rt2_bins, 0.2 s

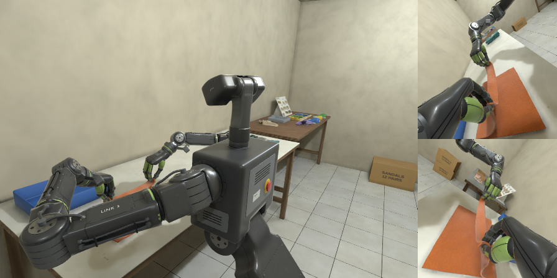R 477 -72 937, 7 23 -97, 24 94 24, 1, tips 15 41 123, 21 58 125, 4 56 125, -13 52 122, -28 54 109. L 464 173 945, 6 -22 -97, -21 95 -23, 0, tips 17 -43 123, 21 -57 125, 4 -56 125, -13 -51 122, -28 -53 110. Base. Camera -318 694 1438, 53 -81 -27, -83 -56 5

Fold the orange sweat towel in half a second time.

0 119 128 116 125 129 133 255 128 128 128 128 128 128 128 128 128 128 128 128 128 128 128 118 128 115 130 130 123 255 128 128 128 128 128 128 128 128 128 128 128 128 128 128 128 128 128 128
